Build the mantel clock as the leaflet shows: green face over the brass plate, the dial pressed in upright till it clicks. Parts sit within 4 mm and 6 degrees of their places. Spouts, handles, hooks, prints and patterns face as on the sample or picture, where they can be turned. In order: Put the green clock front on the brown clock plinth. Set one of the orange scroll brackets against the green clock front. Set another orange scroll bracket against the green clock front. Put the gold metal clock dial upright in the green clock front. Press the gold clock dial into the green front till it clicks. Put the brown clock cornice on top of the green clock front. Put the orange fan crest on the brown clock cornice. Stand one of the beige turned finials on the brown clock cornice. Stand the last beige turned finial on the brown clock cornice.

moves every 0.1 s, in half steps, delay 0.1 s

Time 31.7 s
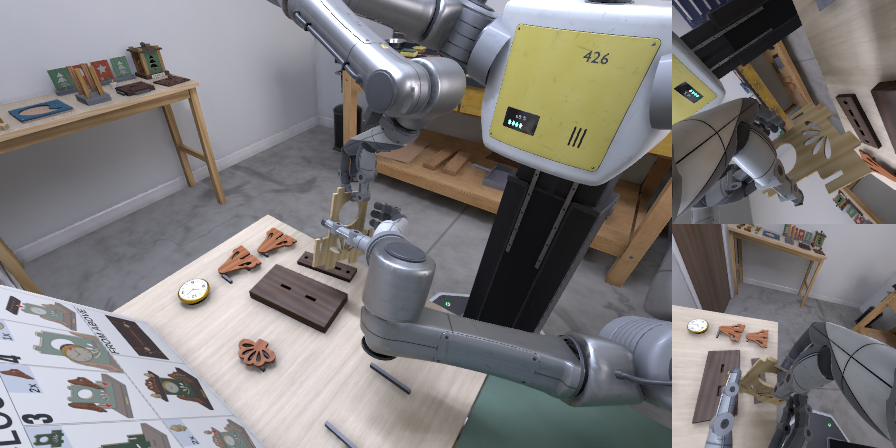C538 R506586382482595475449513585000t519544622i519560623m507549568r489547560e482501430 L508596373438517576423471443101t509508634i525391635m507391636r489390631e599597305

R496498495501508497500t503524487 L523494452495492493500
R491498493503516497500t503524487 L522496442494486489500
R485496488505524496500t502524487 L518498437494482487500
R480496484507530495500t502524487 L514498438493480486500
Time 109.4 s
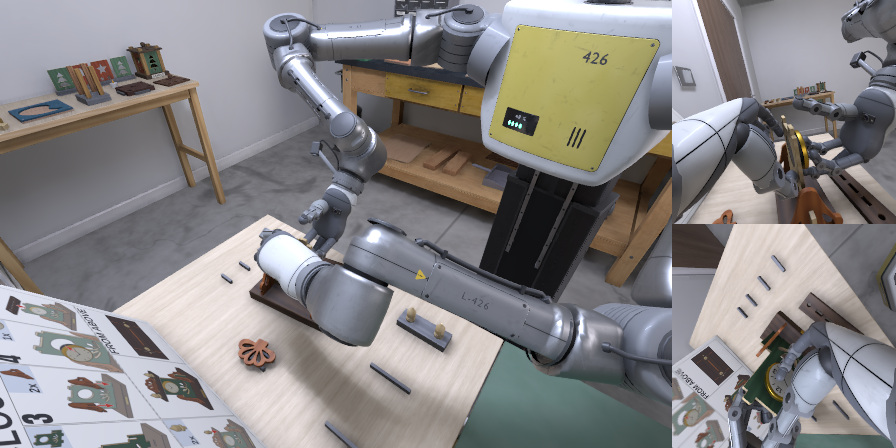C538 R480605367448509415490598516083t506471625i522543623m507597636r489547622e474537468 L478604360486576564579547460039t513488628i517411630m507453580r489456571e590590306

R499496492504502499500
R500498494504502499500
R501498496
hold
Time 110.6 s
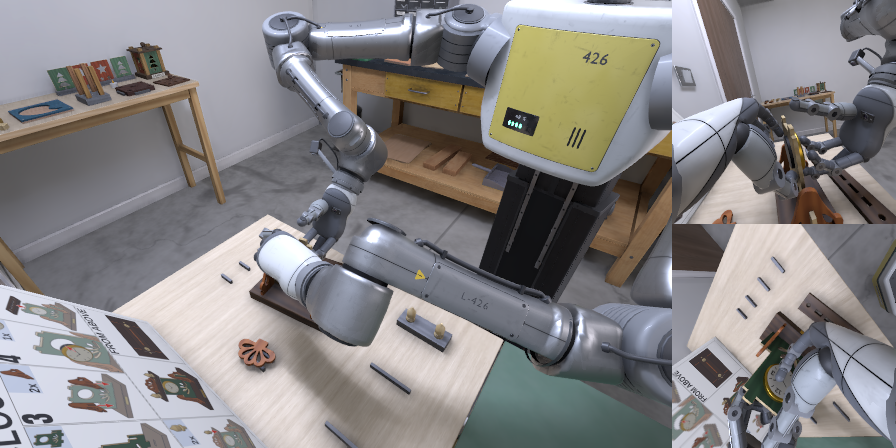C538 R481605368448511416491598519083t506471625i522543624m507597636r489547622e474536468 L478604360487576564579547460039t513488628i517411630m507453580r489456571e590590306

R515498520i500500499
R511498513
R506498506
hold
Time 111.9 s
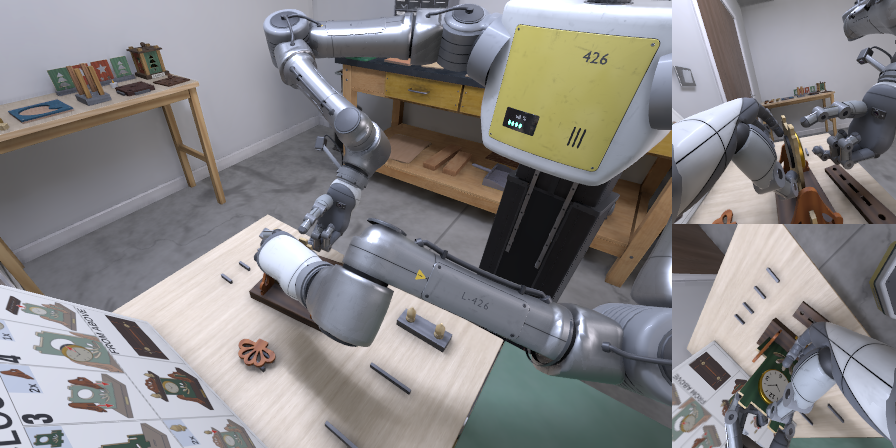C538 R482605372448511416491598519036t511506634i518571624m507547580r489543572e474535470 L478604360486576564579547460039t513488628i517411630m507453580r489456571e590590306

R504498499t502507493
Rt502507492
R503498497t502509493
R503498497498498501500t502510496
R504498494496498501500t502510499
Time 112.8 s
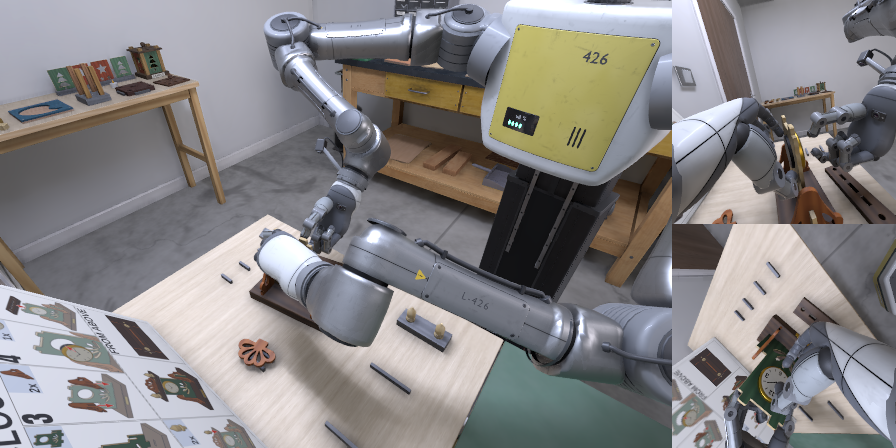C538 R483605370449508415490598516014t516528623i518571624m507547580r489543572e474537470 L478604360486576564579547460039t513488628i517411630m507453580r489456571e590590306

R504498494t500502500i500499500m499500500r501500500
R502498493496498501500t500501500m499500500
R499496490i500501500m500500501
R497496486499500503500
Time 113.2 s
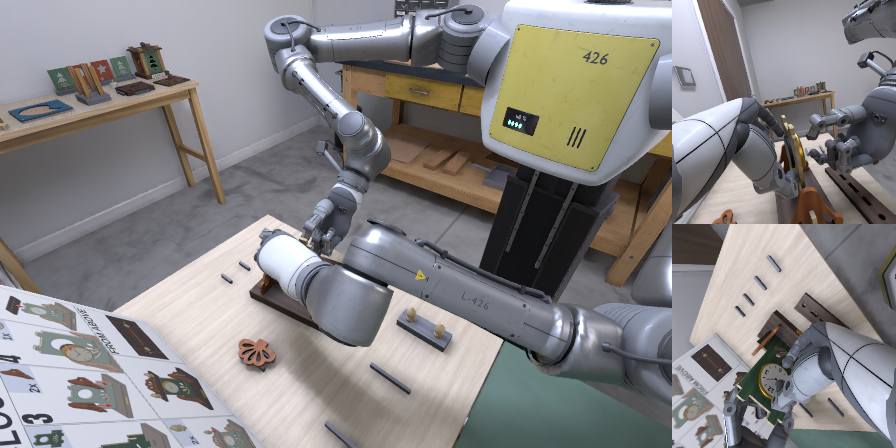C538 R483605368450505414488598513011t516531622i518570624m506547580r490543572e474538469 L478604360486576564579547460039t513488628i517411630m507453580r489456571e590590306

R496498482
R495498485
R496498489
R500498494499500496500
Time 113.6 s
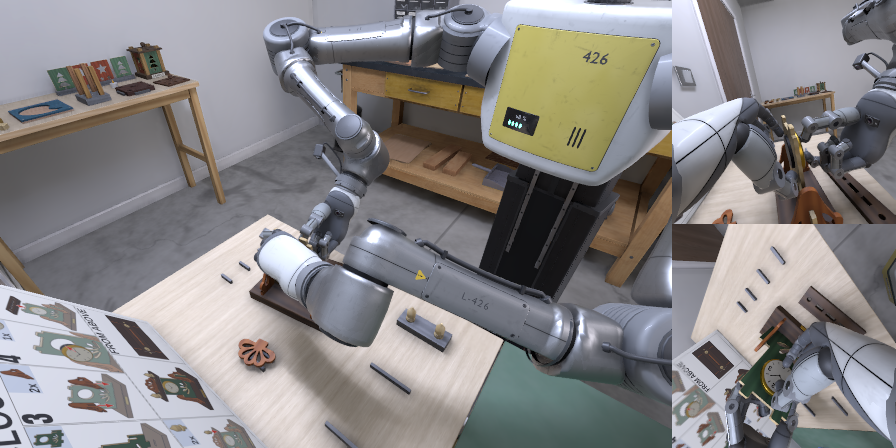C538 R481604365450504414487598512011t516531622i518570623m507547581r490543572e474539467 L478604360486576564579547460039t513488628i517411630m507453580r489456571e590590306

R501498496495500493500
R501498496494500489500e499490504
R501498497494500489500
Li500499500
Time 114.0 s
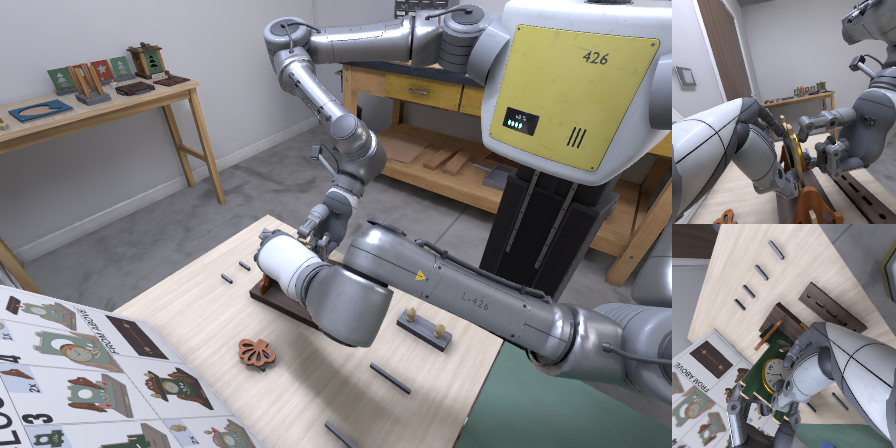C538 R481604365450504414493599509011t516531622i518570623m507547581r490543572e474538469 L478604359486576564579547460039t513488628i516411630m507453580r489456571e590589306

hold
hold
R499498498499500498500
R499498496496500495500
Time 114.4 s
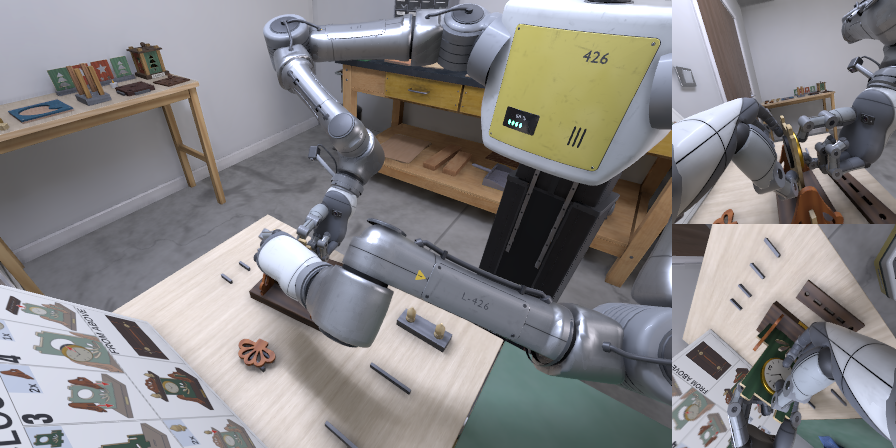C538 R481604365450505414495600508011t516531622i518570623m507547581r490543572e474538469 L478604359486576564579547460039t513488628i516411630m507453580r489456571e590589306

R499498496495500493500
R499498498495500491500
hold
Ri499500501 Li501500500
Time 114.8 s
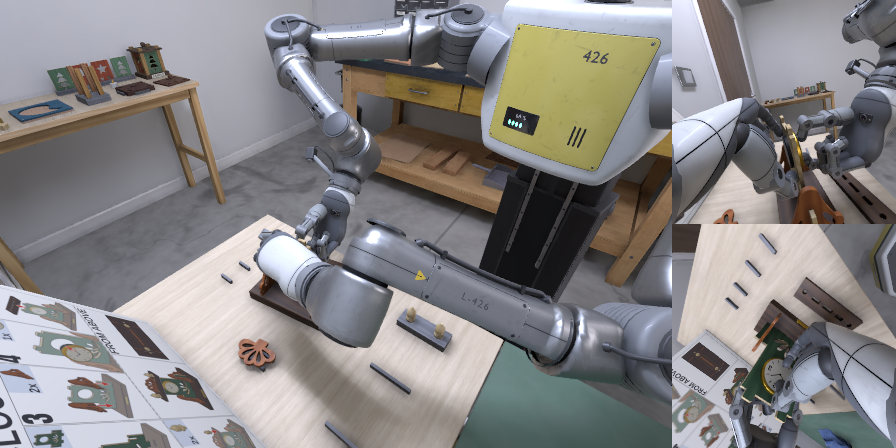C538 R481604364450504414500600505011t516531622i518570623m507547581r490543572e474538471 L478604359486576564579547460040t513488628i516411630m507453580r489456571e590589306

hold
Lt500500501
Rt500501500i499501501
R501498496 L506498504
R499498492 L506498506
R496498489 L507500508i502500500
R495498485i499502501 L508500510
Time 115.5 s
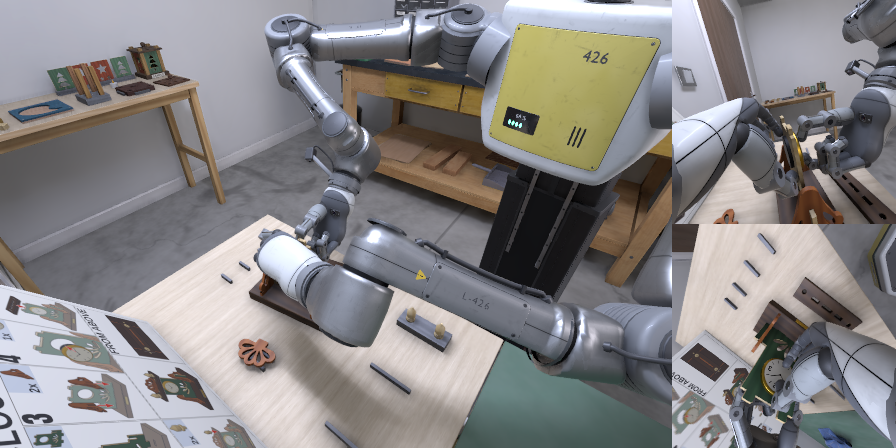C538 R481604364450505414500600505011t516531622i518569623m507547581r490543572e474538471 L478604359486576563579547460039t513487629i515410630m507453580r489456571e590589306

R494498483 L509500514t500501500i502501500
R492498482 L510500516
R491498480i500499501m500500499 L510502518t500501499
R491496480t500506500i500496500m500500497r500500497 Li503501501
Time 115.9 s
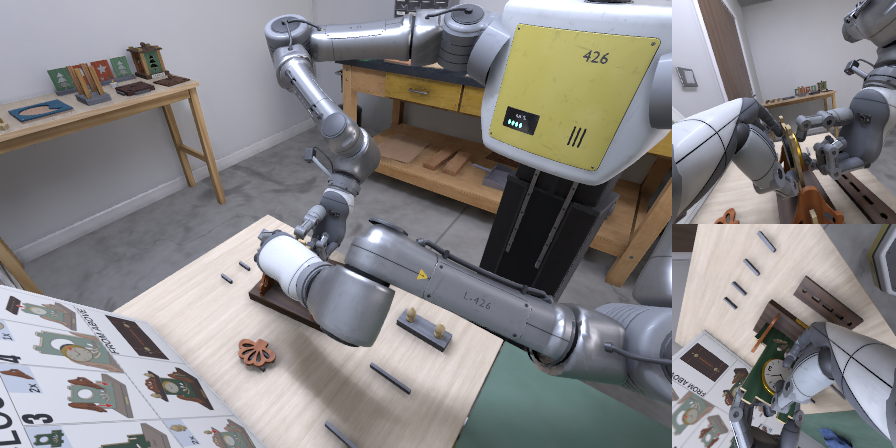C538 R481605364450505414500600505012t516530621i518569622m507547581r490543572e474538470 L478604359485576563579547461039t513487629i515410629m507453580r489456571e590590306

Rt500510499i501491498m500500496 L511502519502502499500
Rt501514497i502489496r500500497 Li504502501
Rt500511498m500500497r500500497
Rt500506500i500498500m500500497r500500497 Lt500500501i505502501
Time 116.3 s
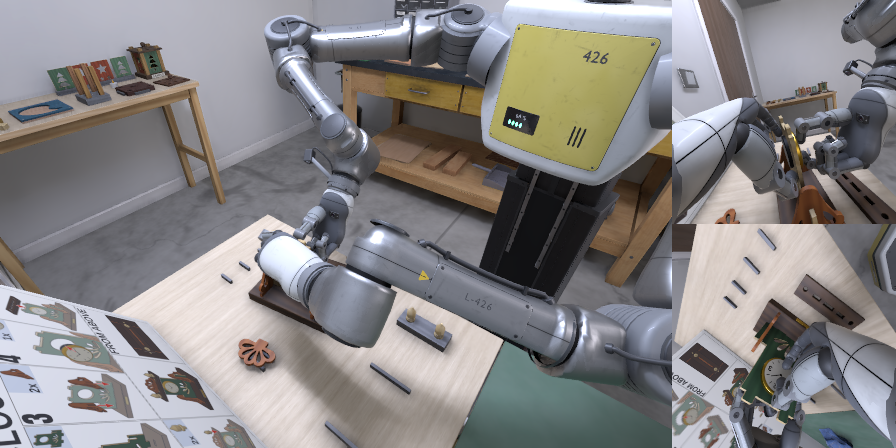C538 R480604363450504414500600505000t518537618i520560619m507547576r490543568e474538470 L478604359485576563578548461040t513488628i515410630m507453580r489456571e590590306

Rt499501503i499504503m500500497r500500497
Rt499497504i499507504m500500497r500500497
R491500486t498496504i498508504m500500497r499500497
R490500482i498508504m500501498r499501498 L511502519i505503501
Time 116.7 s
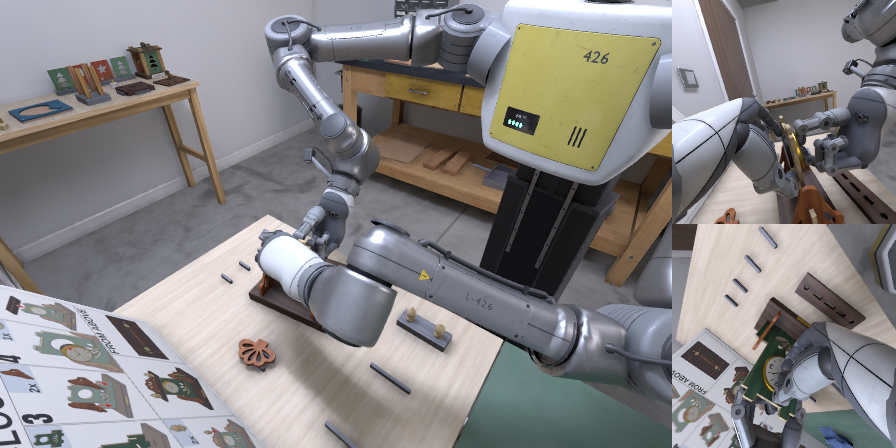C538 R480604363450504414500600505000t518539618i520559619m507547573r490544564e474538470 L478604359485576563579548461040t513487628i515410630m507453580r489456571e590590306

R488500479t498495504i498508504m500501500r500501500 L512502521
R488498477i498509505m500500502r500501502 L513502525i506503501
R488498477t499495504m500500504r500500503
R487498475r500500503 L514504527
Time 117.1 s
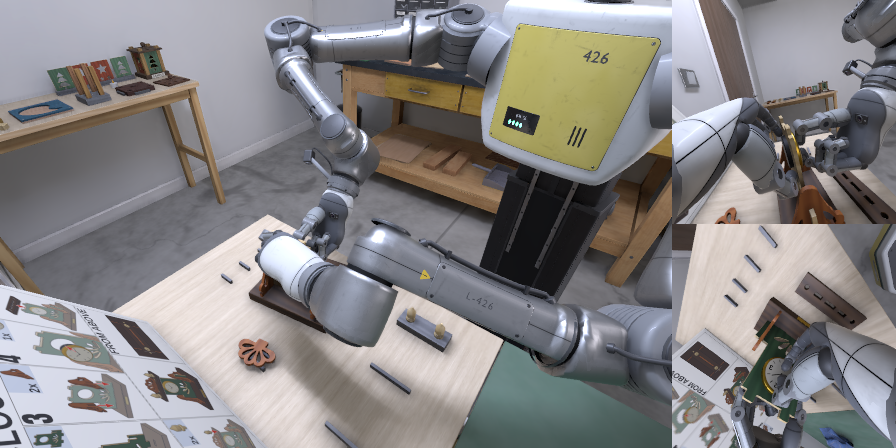C538 R480605362450504414500600505001t518537618i520560619m507547572r489545564e474539470 L478604359484576563579548461039t513487629i515410630m507453580r489456571e591590305

Rm500500503r500499503
Ri498509505m500500503 Li507504501
Rr500500502 Lt500502501
hold
Rt499495504m500500501 Li507505500
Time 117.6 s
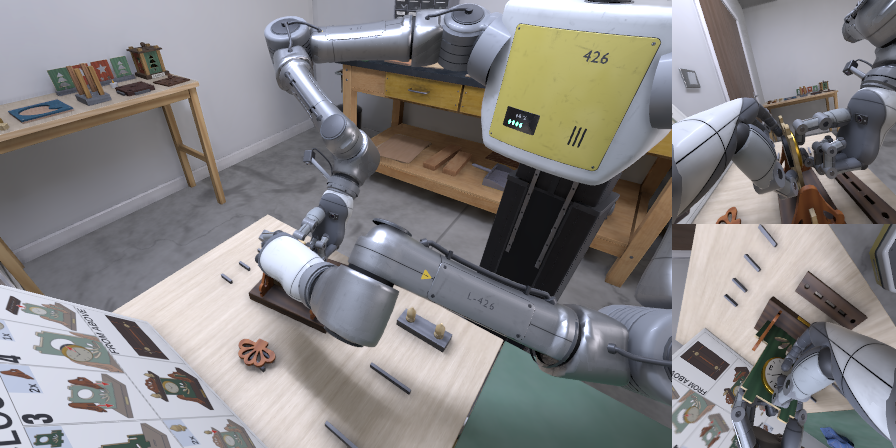C538 R480605362450504414500600505001t518537618i520560619m507547577r489544569e474539470 L478604359484576562579548462039t513487629i515410630m507453580r489456571e591590305

R489498481r500500501 L510504524
R493498486 L510502518502504499500t500502500
R497498492500500500500 L507500508503502501500i507505501
R503498501m500500501 L504500501501500502500
R509498514e500494506 L500498494i505505500
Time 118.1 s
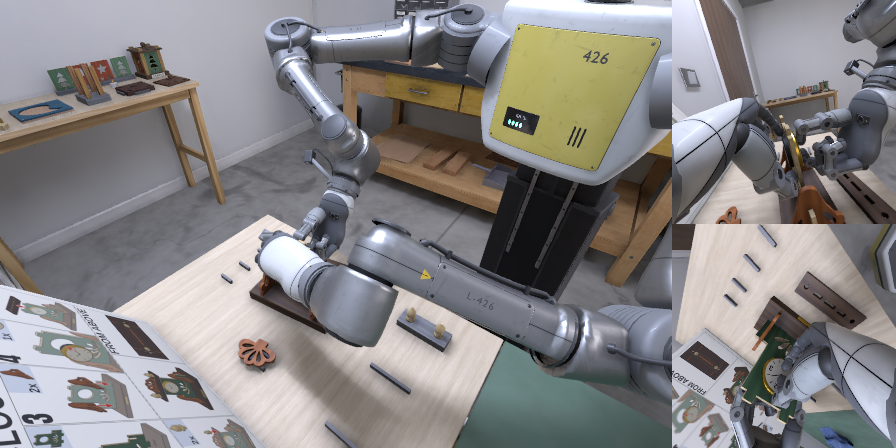C538 R480605363450504414500600504003t517536620i519562620m507547578r489544569e474539470 L478604358484576563579548462040t513488629i519411630m507453580r489456571e591590305

R517498526e501494515 L498498488
R520498527e501496516 L497498484t500499500i499500500
R516498522i500502500m499500502r500499502 L498498488i496497500
Rt500499500 L500496494i495496500
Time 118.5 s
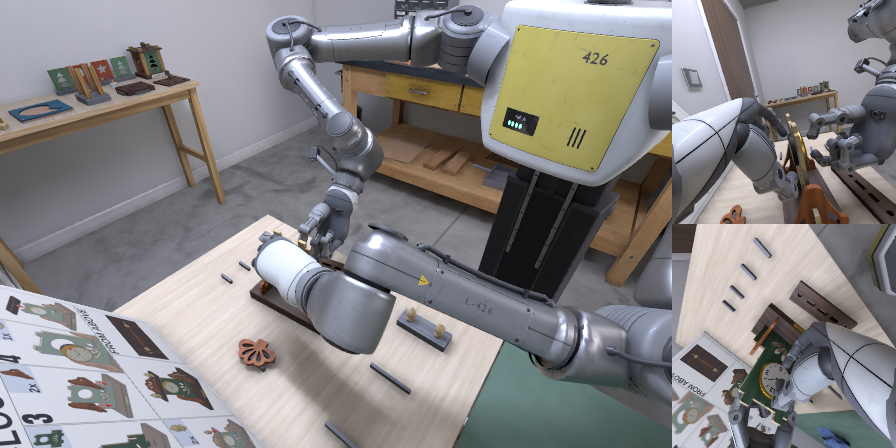C538 R483604367450504414500600504010t517532622i518569624m507547579r489544569e474538473 L477604356484576563579548462039t513489629i522414630m507453580r489456571e590589306

R506500504i500501500 Li496497500
hold
hold
hold
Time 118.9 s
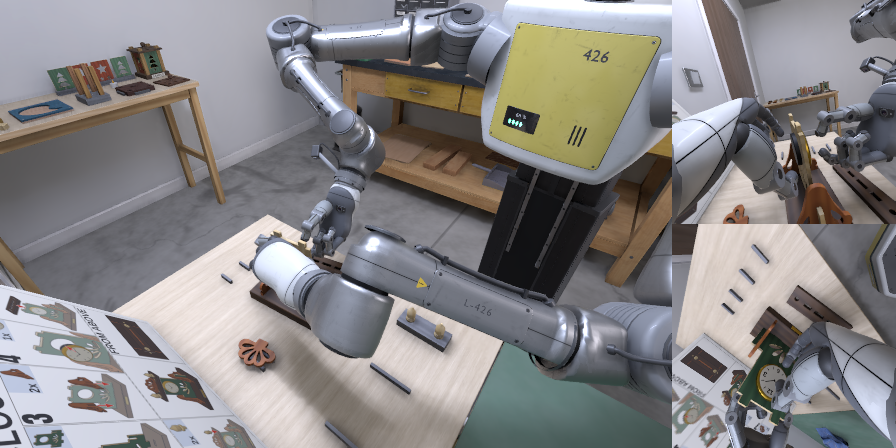C538 R484605368450504414500600505011t516531622i518571624m506547580r489543571e474538474 L476604355484576563579548462040t513488629i517411630m507453580r489456571e590589306

R502496499
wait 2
L502498499
hold
R503498501 Lt500499499i499500499
R501490504 L504494499t501496496i499504496
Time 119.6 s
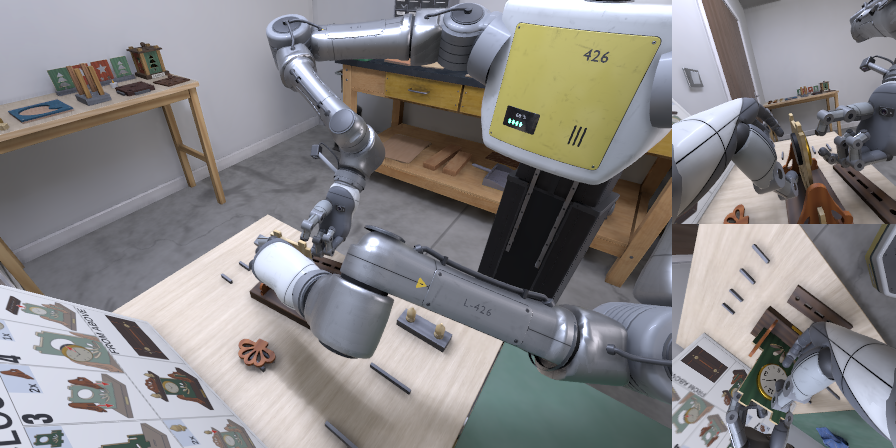C538 R483604368450504414500600505011t516531622i518571624m506547580r489543571e474538474 L476604355484576563579548462040t513488629i517411630m507453580r489456571e590589306

R499478511501498502500 L504490494t501495495i499505495
R493456522503498503500 L509476489499498498500t501495496i500505495
R486434534504496505500 L511462483503496497500t501497497i501504497
R480418547507492508500e522416562 L518442483506492492500
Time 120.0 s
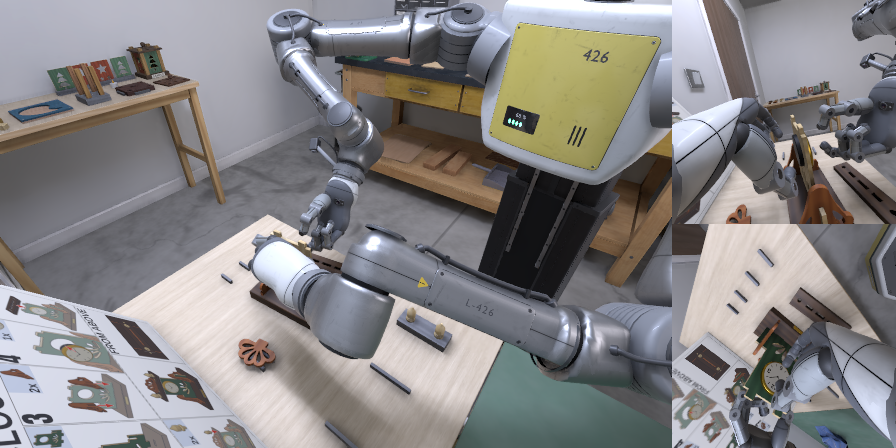C538 R482599371451505413499600506011t516531622i518571624m506547580r489543571e476531480 L477601354484576562580547462031t514482624i516417625m507453580r489456571e591587303

R476414559511488513500e533406577 L523426488508488487500t500499499
R475430568512484517500e544418584 L527412493511482482500t500498500i500499500
R472458573515482520500 L530408500513478476500t500495501i501506498m500500499r500500499
R473498575516480522500 L532412508512476475500t500499500i500501500m500499500r500501500
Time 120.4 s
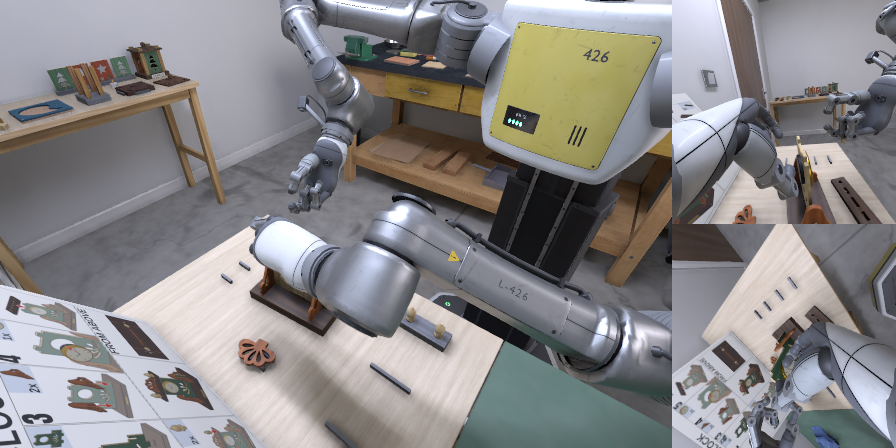C538 R477584384458507409488598513012t516531622i518571624m506547580r489543571e484514498 L481585351485574566588541474029t515481622i517418624m507453580r489456571e594581296

R479536573516478522500 L534420514512476475500i500499500m500500501r500501500
R487562566515480520500 L536430519510474475500t500501499m500500501r500500501
R492568556515484518500 L538436525508474474500i500499500
R497556539511490513500 L540448531506472475500
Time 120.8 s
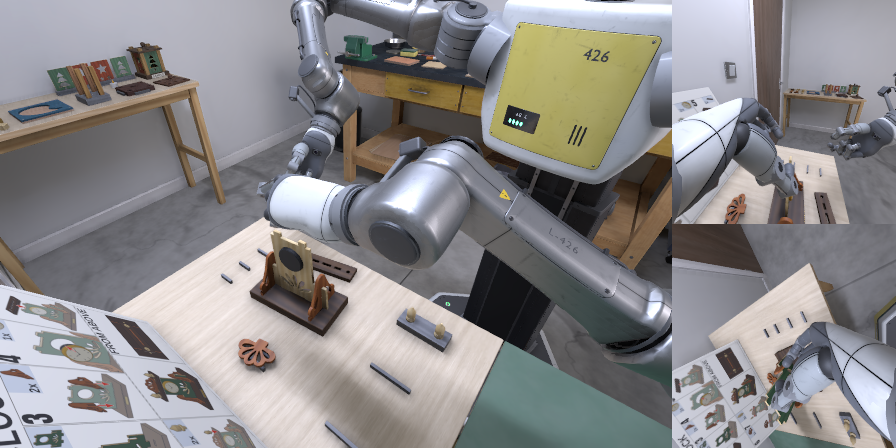C538 R473592398471512405471594521012t516531622i518571624m506547580r489543571e490515509 L488569355486572568597525493028t515480622i517419623m507453581r489457572e596575291

R502538523506494506500 L540460535506472475500
R503520509503498503500 L540474541504472475500
L540484543500472477500
L537498546498470477500
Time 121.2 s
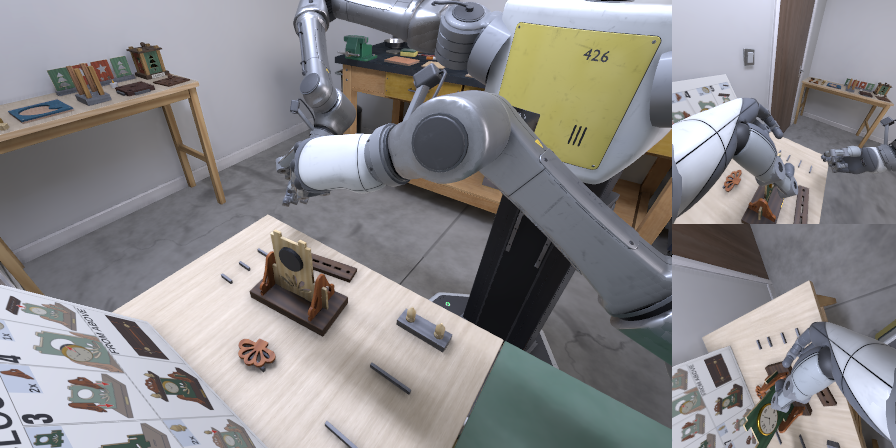C538 R473599402474514405466591523012t516531622i518571624m506547580r489543571e490517510 L495562362485572568599507514028t515480622i517419623m507453581r489457572e594573291

R504496501500500500500 L535508547497468480500
L533524548496468482500
R502498499 L529536547494468483500
L524548545492468484500
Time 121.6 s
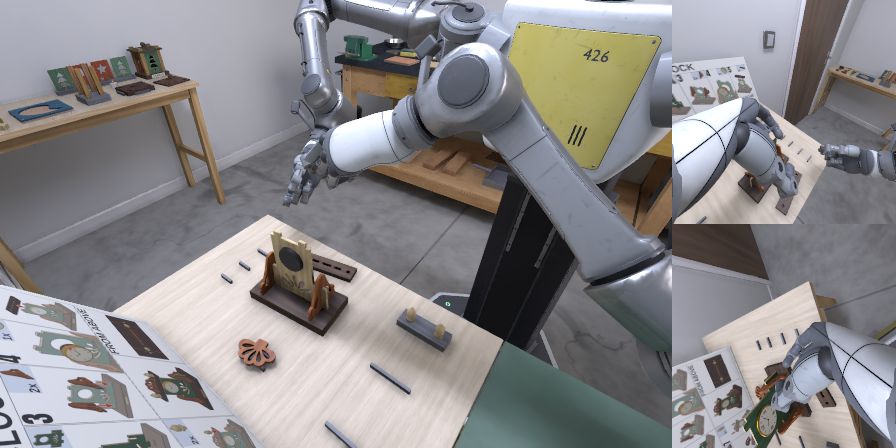C538 R473599403474514405466591523012t516531622i518571624m506547580r489543571e490517510 L502566372480576562593495537028t515480622i517419623m507453581r489457572e588574296

R502498499 L519558542491466486500
L516570539490466489500
L510580535489466491500
L503588528489464493500e478538552
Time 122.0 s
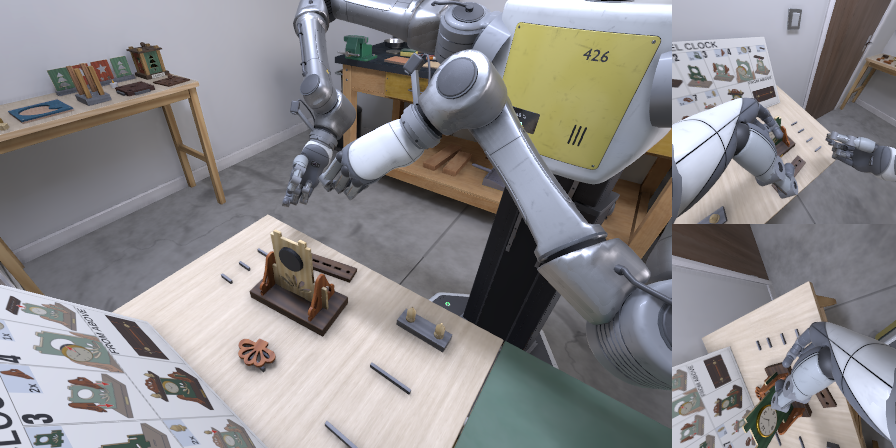C538 R473599403474515405466591523012t516531622i518571624m506547580r489543571e490517510 L505579380473581551580490559028t515480622i517419623m507453581r489457572e582580306

L498596524488464496500e482538553
L491602516488466496500e488540551
L485604512487466498500e486522539
L480602505488468502500e485512531
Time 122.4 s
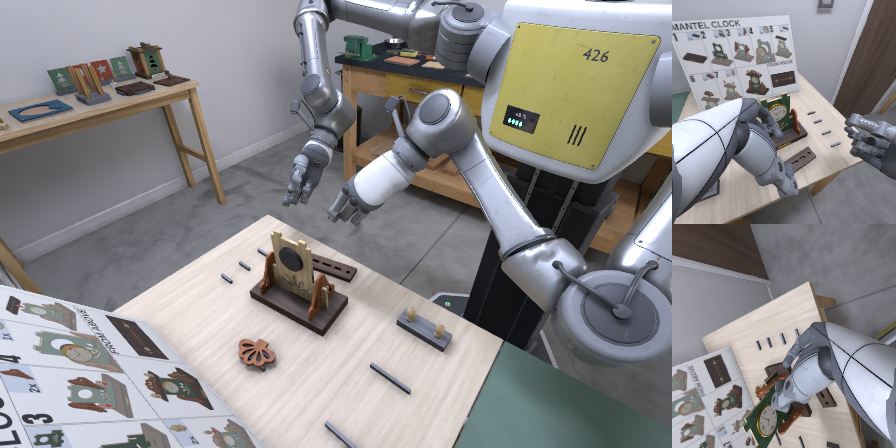C538 R473599403474515405466591523012t516531622i518571624m506547580r489543571e490517510 L503599383465586537563493578028t515480622i517419623m507453581r489457572e579588316

L478602499489470504500e491520535
L477592495491474503500e499530539
L477578495492480503500e498526537
L484556497496486501500e498518526
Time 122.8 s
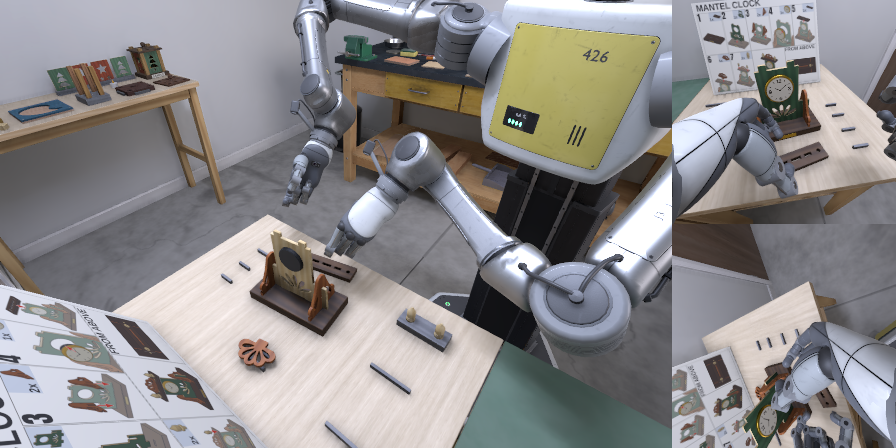C538 R473599402474515405466591523012t516531622i518571624m506547580r489543571e490517510 L497619383457588522546500589028t515480622i517419623m507453581r489457572e578592323

L491534499
L496514501499498503500
hold
hold
